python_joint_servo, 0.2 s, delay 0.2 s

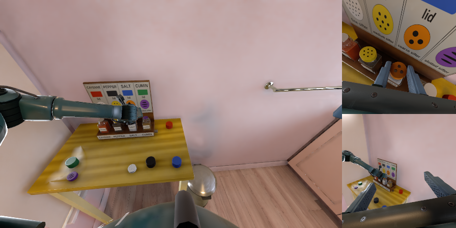R joints 29 39 48 142 -73 91 -7, 300 -256 1368, 67 74 -7, 72 -63 28, 110. L joints 96 43 -117 104 -143 76 108, 578 279 1041, 66 38 -65, 50 -86 0, 36. Torso joints 503. Base. Camera 115 8 1443, 78 8 -62, 10 -100 0
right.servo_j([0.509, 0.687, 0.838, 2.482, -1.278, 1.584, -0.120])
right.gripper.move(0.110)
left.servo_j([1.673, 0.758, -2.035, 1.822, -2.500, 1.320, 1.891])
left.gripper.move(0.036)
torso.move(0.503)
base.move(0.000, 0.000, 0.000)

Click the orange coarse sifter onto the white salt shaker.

right.servo_j([0.507, 0.685, 0.839, 2.483, -1.278, 1.585, -0.121])
left.servo_j([1.660, 0.755, -2.036, 1.815, -2.510, 1.316, 1.897])
left.gripper.move(0.026)
